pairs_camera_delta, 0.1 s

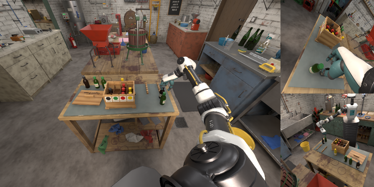R 189 -35 774, -2 74 67, -98 -15 13, 19, tips 15 23 124, 15 71 126, 6 44 74, -10 40 66, -22 39 60. Base. Head -35 40. Camera 664, 1 -74 -67

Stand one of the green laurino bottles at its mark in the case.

position x=-1 y=+14 z=+11 grip=+1 thumb thumb_x=+0 thumb_y=+0 thumb_z=+0 index index_x=+0 index_y=+0 index_z=+0 middle middle_x=+0 middle_y=+0 middle_z=+0 ring ring_x=+0 ring_y=+0 ring_z=+0 little little_x=+0 little_y=+0 little_z=+0 | base forward=+0 left=+0 turn_left=+0.0
